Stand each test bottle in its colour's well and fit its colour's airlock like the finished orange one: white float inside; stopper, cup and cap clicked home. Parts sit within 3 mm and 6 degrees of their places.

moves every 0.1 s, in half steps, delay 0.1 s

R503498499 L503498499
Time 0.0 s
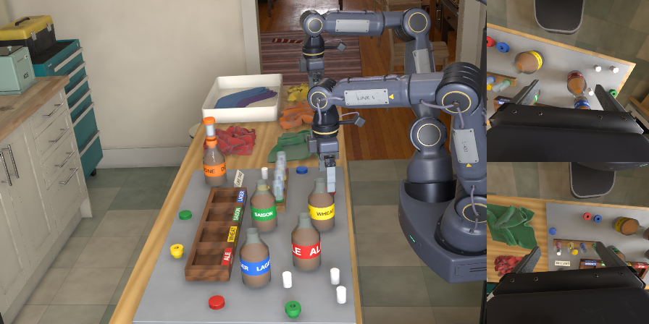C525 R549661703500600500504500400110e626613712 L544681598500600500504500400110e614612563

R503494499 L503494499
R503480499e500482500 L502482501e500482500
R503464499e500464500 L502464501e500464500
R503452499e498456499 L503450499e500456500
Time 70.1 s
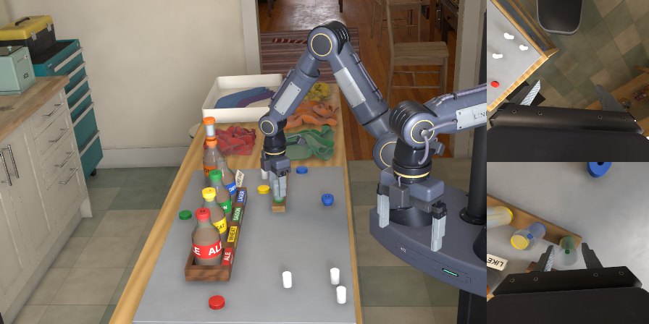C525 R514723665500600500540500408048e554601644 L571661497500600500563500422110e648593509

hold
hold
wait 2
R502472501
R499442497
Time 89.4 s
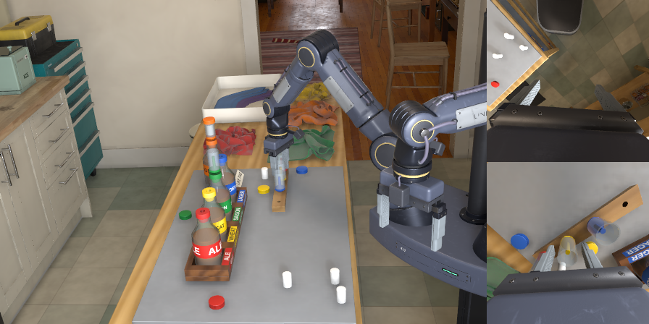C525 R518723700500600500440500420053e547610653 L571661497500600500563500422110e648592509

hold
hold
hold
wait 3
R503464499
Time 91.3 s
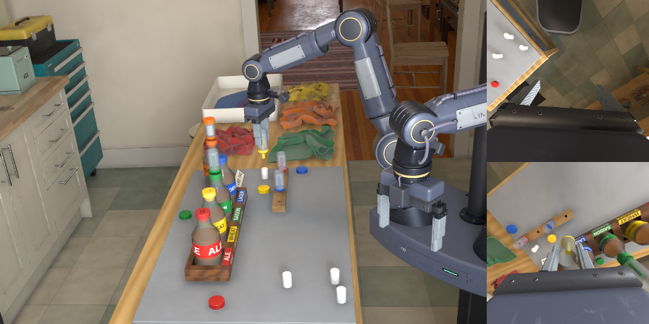C525 R503681667500600501451501413033e571593640 L571661497500600500563500422110e648592509

R439474409499492502500
R438480408499492502500
R436484412500492500500
R431490414500492500500
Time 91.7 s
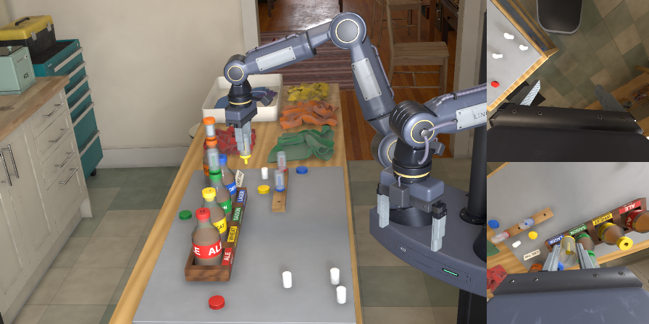C525 R490675647500600501456500410033e565594639 L571661497500600500563500422110e648592509

R427494413499492502500
R427500413499492502500
R432504419500492500500
R448508434
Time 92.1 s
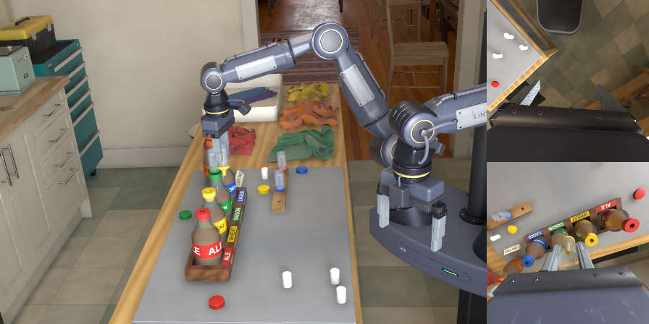C525 R474674628500600501461501408033e551600633 L571661497500600500563500422110e648592509

R465508453
R483504474e478514495
R495500490
hold
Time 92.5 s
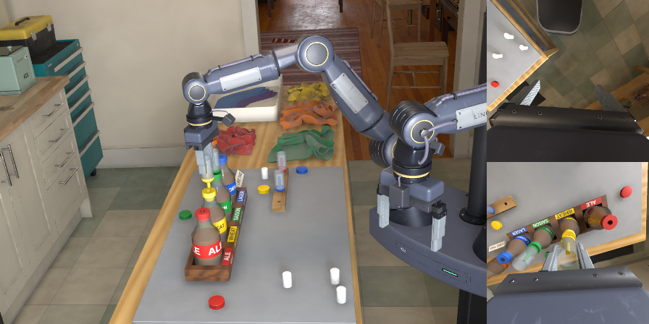C525 R465676617500600501463501407033e542605629 L571661497500600500563500422110e648592509

hold
hold
R502504501
R502510501497498501500
R504514501
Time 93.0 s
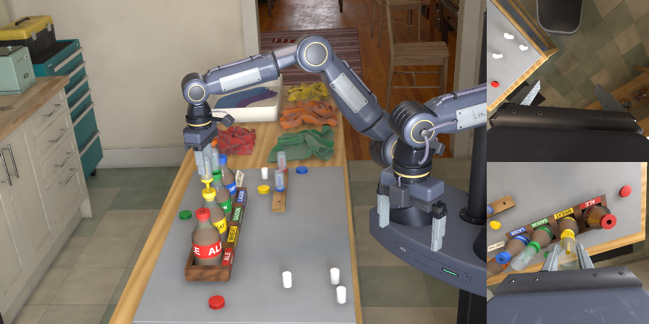C525 R465677617500600501463501407033e541605629 L571661497500600500563500422110e648592509

R504514499
R503514499
R503514499
R503508499
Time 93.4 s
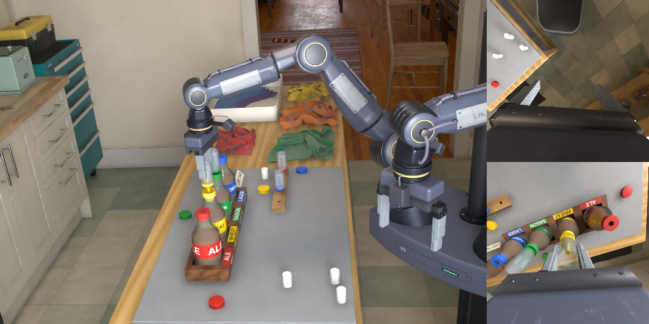C525 R465680617500600500464500407033e541605629 L571661497500600500563500422110e648592509

R503502499
hold
hold
R502510501
R502522501
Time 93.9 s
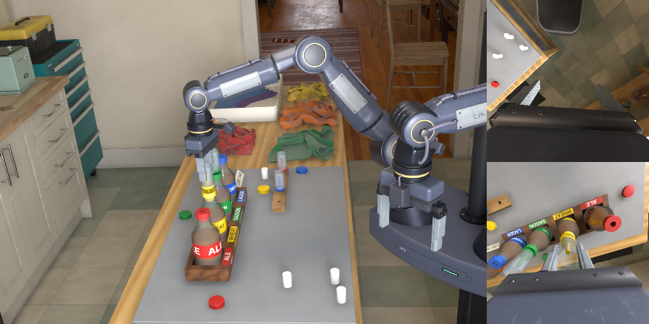C525 R465681617500600500464500407033e541606629 L571661497500600500563500422110e648592509

R502528501
R502536501
R501538503
hold
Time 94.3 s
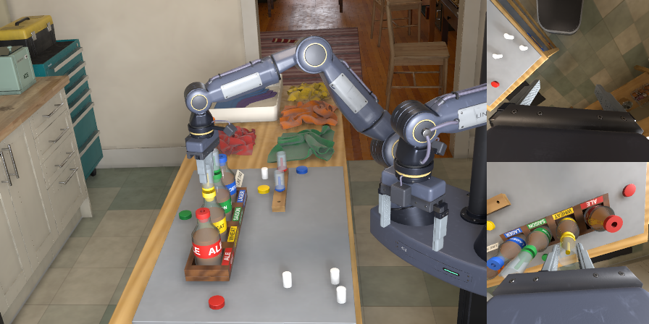C525 R465683617499600500464499407033e540606629 L572661496500600500563500422110e648592509

hold
hold
R502516501
R503500499
R503496499
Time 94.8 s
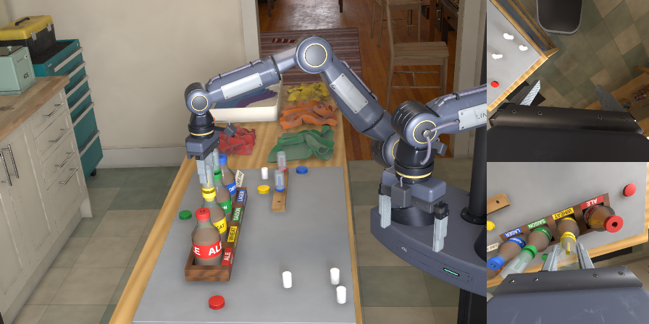C525 R465683617499600500464500407033e540606629 L571661496500600500563500422110e648592509

hold
hold
hold
R504498499500500500517
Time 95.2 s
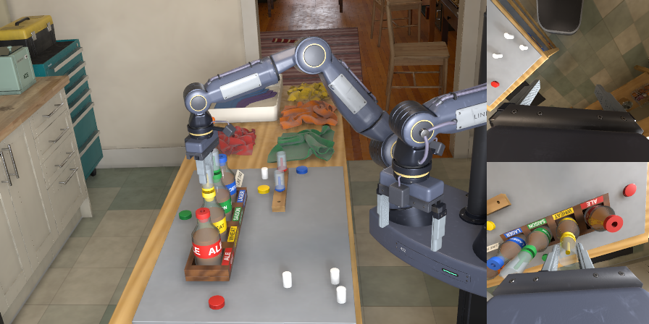C525 R465683617499600500464500407033e541606629 L571661497500600500563500422110e648592509

R503500499
hold
hold
hold
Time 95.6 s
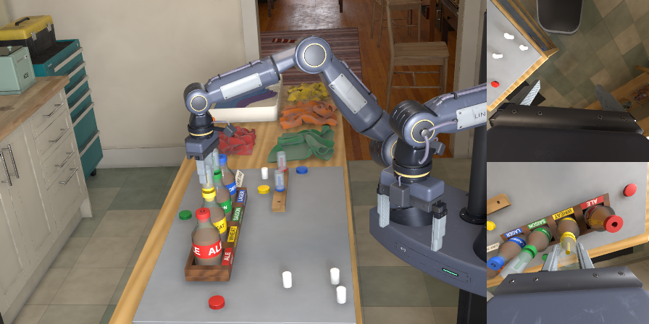C525 R465683617499600500464500407037e541606629 L571661497500600500563500422110e648592509

R504498501
hold
hold
hold
R502466501
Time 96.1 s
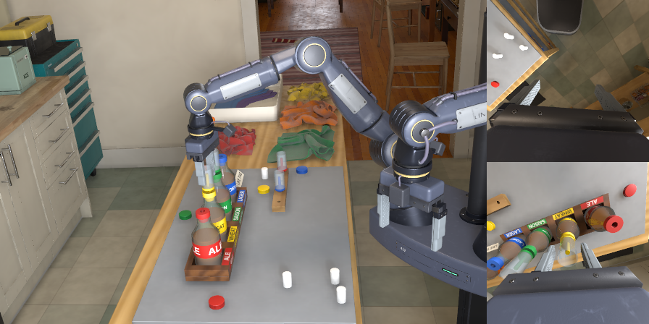C525 R465683617500600500464500407050e541606629 L571661497500600500563500422110e648592509

R508436496
R534428480500492500500
R563442462500484500500
R582472449500478500500
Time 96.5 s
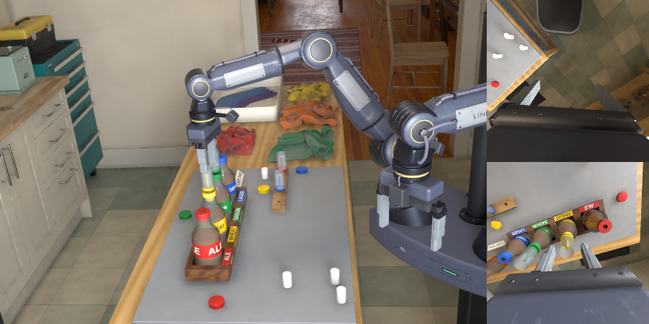C525 R469672614500600500467500405050e544603629 L571661497500600500563500422110e648592509

R588500443500474500497
R591520439501472498500
R589530441499474497500
R588540443500474500500
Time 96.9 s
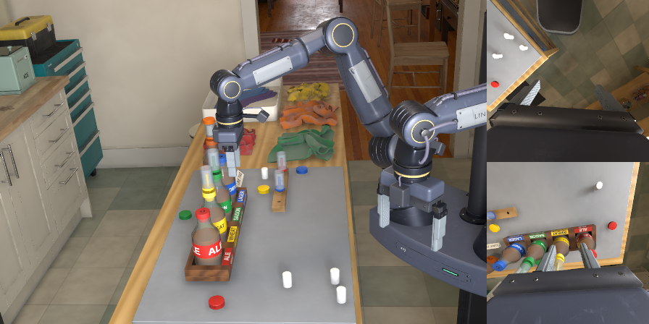C525 R488673602500600500486500401047e557596632 L571661497500600500563500422110e648592509

R584546448500474500497
R584552448498472499500
R580556448498472499500
R577558452500474500500
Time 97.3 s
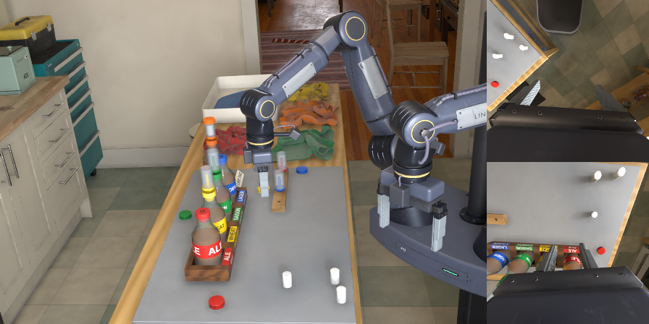C525 R505683591499600500506500400044e563594634 L571661497500600500563500422110e648592509

R574562453500474500500
R574566453500472500500
R572570454500472500500
R572572454499474497500
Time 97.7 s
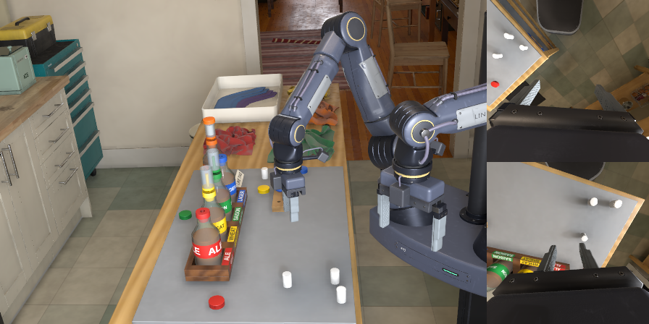C525 R521697580499600500526500403044e562594632 L571661497500600500563500422110e648592509

R569574455499474497500
R567574457500474500500
R564572458499474502500
R561568463498480499500
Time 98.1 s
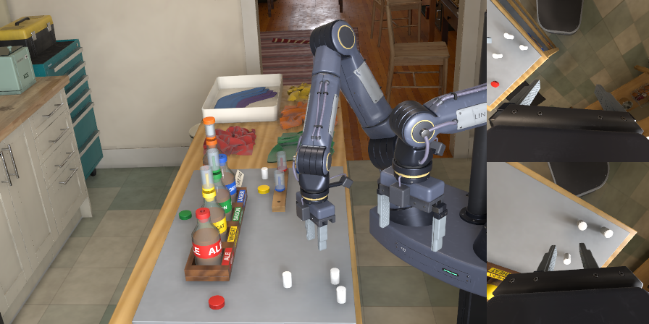C525 R535714571500600500544500410044e554596622 L571661496500600500563500422110e648592509

R550556470498488499500e466524443
R529532482
R513512494500498500500
hold
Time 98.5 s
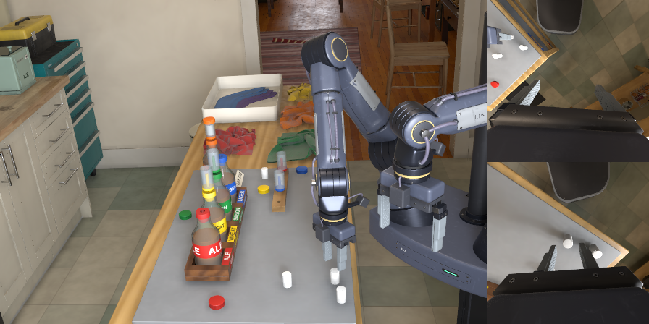C525 R544724565500600500551500414044e547601610 L571661496500600500563500422110e648593509

hold
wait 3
R499500502
hold
R501500503
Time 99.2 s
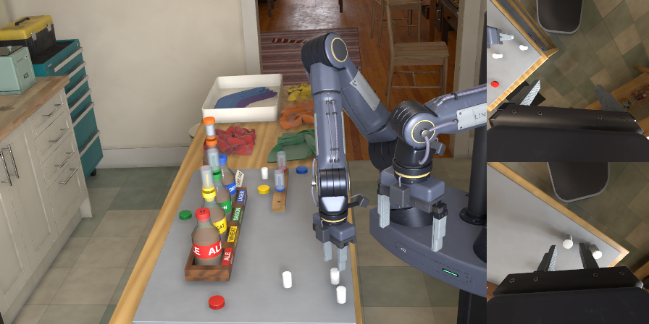C525 R544724565500600500551500414044e547601610 L571661496500600500563500422110e648593509

hold
hold
R502514501
R502528501
R502530501
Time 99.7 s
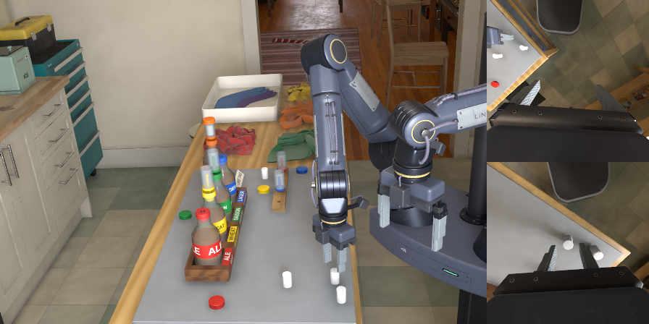C525 R544726565500600500551500414044e546601609 L571661497500600500563500422110e648593509

R502522501
R502510501
hold
hold
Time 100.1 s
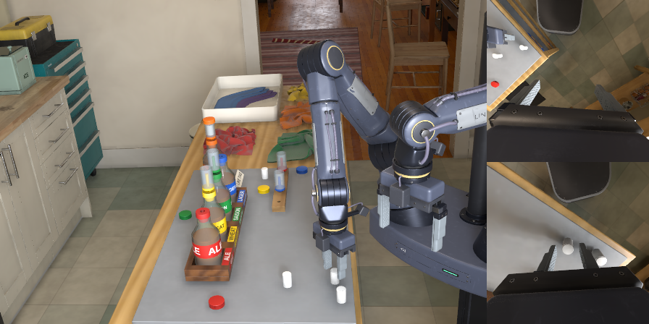C525 R544730565500600500551500414044e544603604 L571661496500600500563500422110e648593509

R502500501500500500475
hold
hold
R501498503
hold
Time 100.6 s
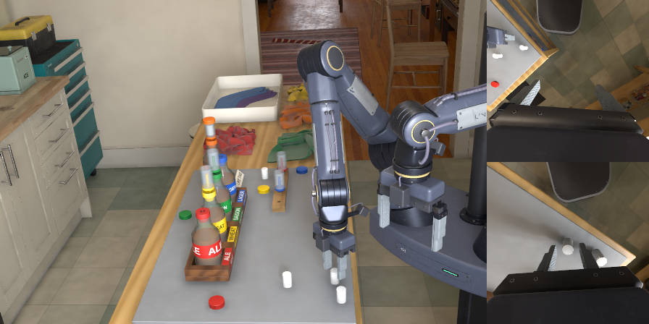C525 R544730565500600500551500414042e544604604 L571661496500600500563500422110e648593509

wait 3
R502498501500500500497
R502498501500500500497
R502500501500500500497
R502500501500500500497
R502498501500500500497
R499494502
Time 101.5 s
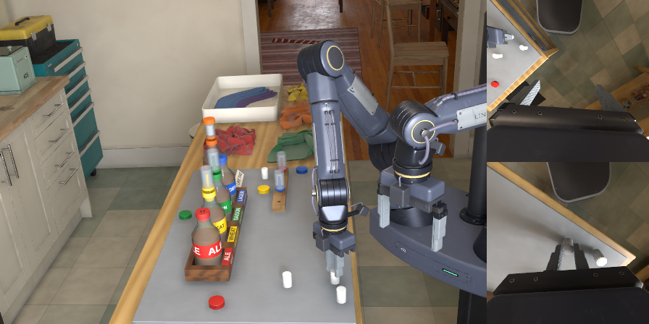C525 R544730565500600500551500414022e544603604 L571661496500600500563500422110e648593509

R496468507
R486440517
R472422533499502502500
R459418548
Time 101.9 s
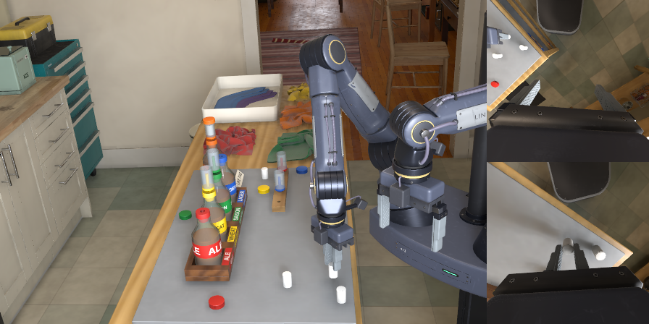C525 R542724567500600500551500414022e547601611 L571661496500600500563500422110e648593509

R450420557500504500500
R444426562
R441432563500504500500
R439434564500504500500
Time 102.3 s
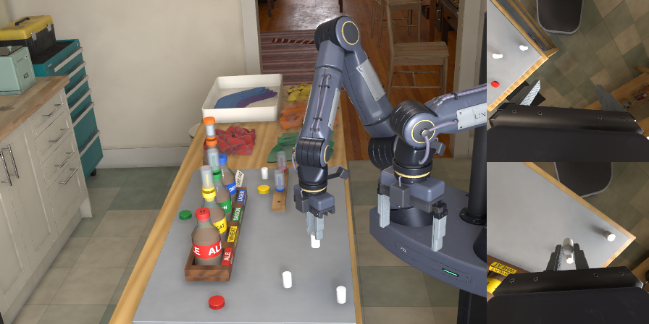C525 R532707578500600500549500413022e559595629 L571661497500600500563500422110e648593509

R438436566
R438438568502502501500
R437440570502504501500
R437440570500504500500
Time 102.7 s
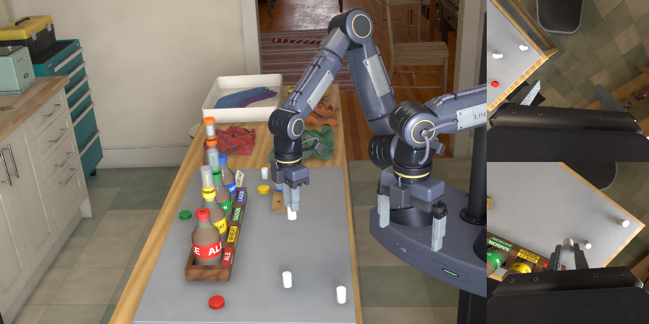C525 R518693592500600499547499412022e568593637 L571661497500600500563500422110e648593509

R438444568500504500500
R437444570
R436446572502504501500
R435446571
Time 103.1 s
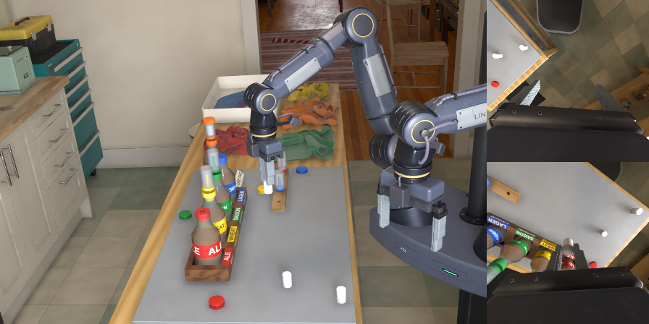C525 R504681607500600499545499411022e570593638 L571661497500600500563500422110e648593509

R434448573502504501500
R435454571
R431456574499504502500
R431462574
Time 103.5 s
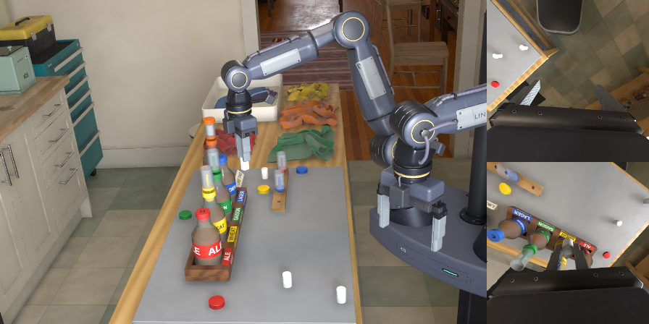C525 R489670622500600500543500410022e564594637 L571661497500600500563500422110e648593509

R430472578500504500500
R430484578502504501500
R445496560
R463502543
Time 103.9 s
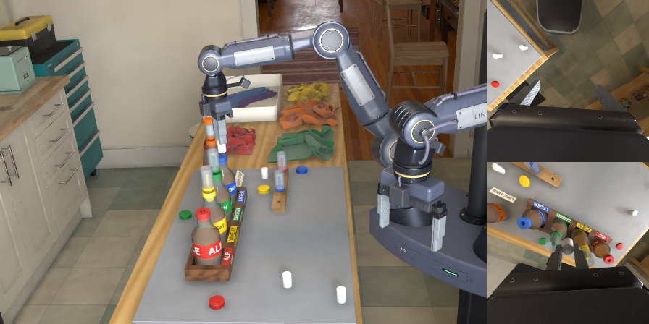C525 R474664639501600499540499408022e552600636 L571661497500600500563500422110e648593509

R480502523
R494500511
hold
hold
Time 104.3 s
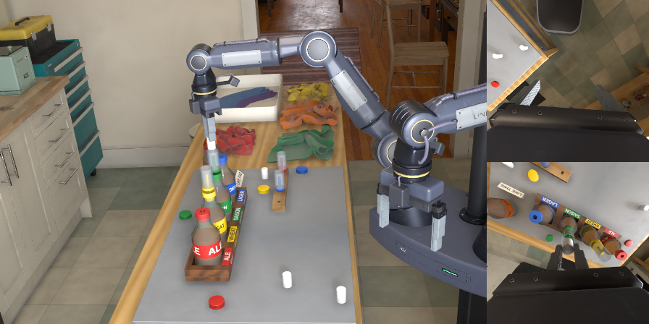C525 R468665645500600500540500408022e546603636 L571661497500600500563500422110e648593509

R503498499
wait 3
R505496497
hold
hold
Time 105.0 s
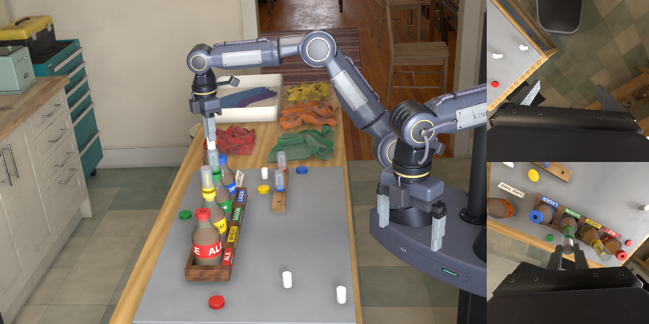C525 R468665645500600500540500408022e546603636 L571661497500600500563500422110e648593509

hold
R504518499
R504536499
R503542499
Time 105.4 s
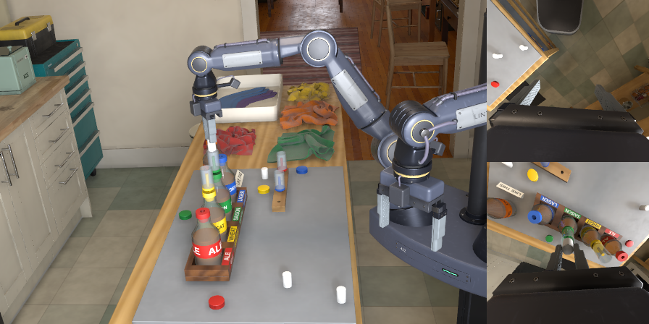C525 R468668644500600500540500408022e546603636 L571661497500600500563500422110e648593509

R503536499
R504520501
R504504501
hold
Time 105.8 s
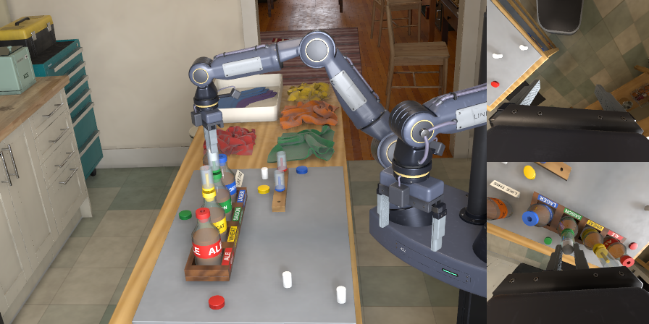C525 R468674644500600500540500408022e546604636 L571661497500600500563500422110e648593509

hold
R503498499500500500524
hold
hold
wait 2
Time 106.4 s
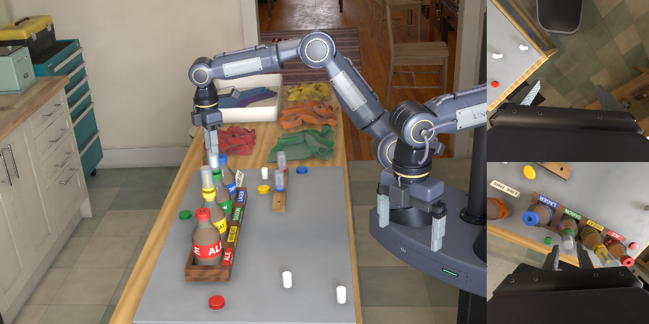C525 R468674644500600500540500408041e546604636 L571661497500600500563500422110e648593509

hold
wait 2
R501468503499498502500
R494442506499494504503
R470440520495488509500
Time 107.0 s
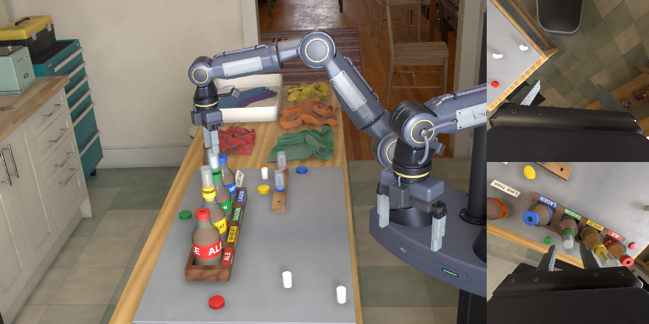C525 R468672645500600500540500409046e546604636 L571661497500600500563500422110e648593509

R447460533494482511506
R436504540494480511500
R438546541494480513504
R449574534492480512500
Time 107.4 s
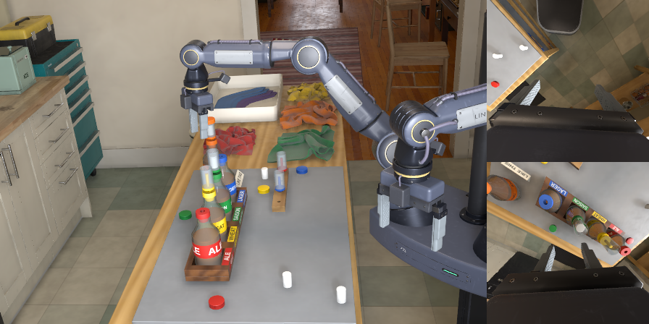C525 R458664650493600496551500414052e539610638 L571661497500600500563500422110e648593509

R460582527492480512503
R468592521492480512500
R474592517492480512500
R477592513492480512500
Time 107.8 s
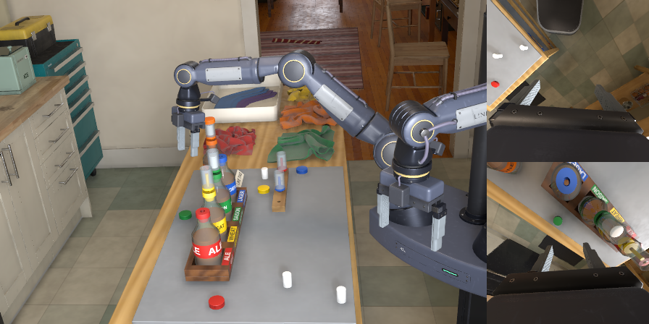C525 R448682657486598488563499423059e532619644 L571661497500600500563500422110e648593509

R482594509492480512500
R487596508491480510500
R487596506491480510500
R487598506491484508500
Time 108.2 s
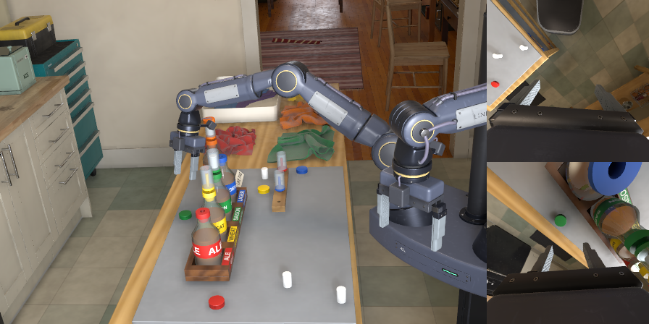C525 R443703659482596479574499433059e527628649 L571661497500600500563500422110e648593509

R489594507494488506500
R489582507
R489566507499498502500
R494536504
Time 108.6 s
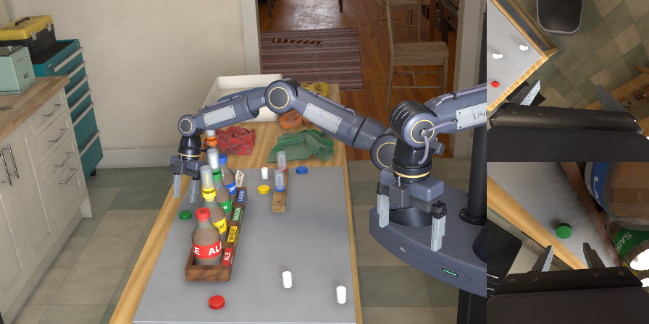C525 R440724661480594472580499440059e523642654 L571661497500600500563500422110e648593509

R499514504
hold
hold
hold
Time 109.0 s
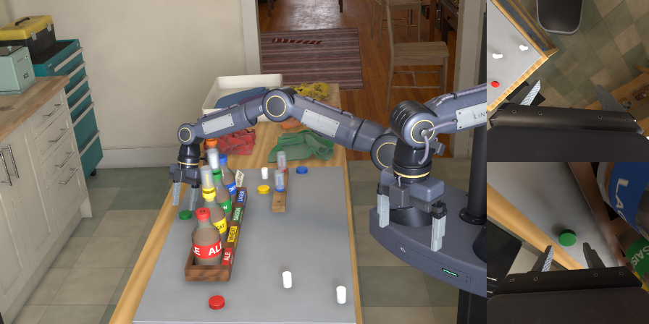C525 R439729661480594472580500441059e521647655 L571661497500600500563500422110e648593509

R502514501
R500530500
R502534501
R502526501
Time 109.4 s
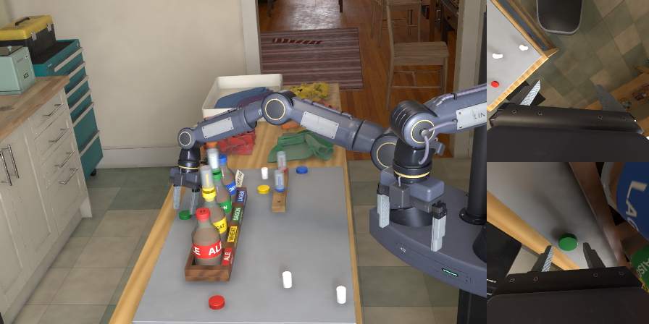C525 R439733661480594472580500441059e520649655 L571661497500600500563500422110e648593509

hold
R503500499
hold
R503498499500500500464
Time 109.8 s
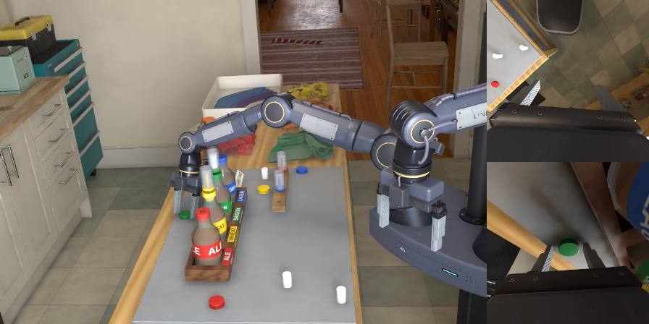C525 R439736661480594472580500440059e520651655 L571661497500600500563500422110e648593509

hold
hold
hold
hold
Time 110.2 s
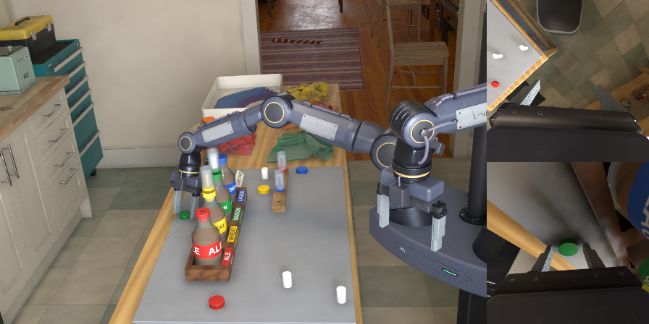C525 R439736661480594472580499440053e520651655 L571661497500600500563500422110e648593509

hold
hold
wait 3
R502468501499504502500
R502436501499508502500
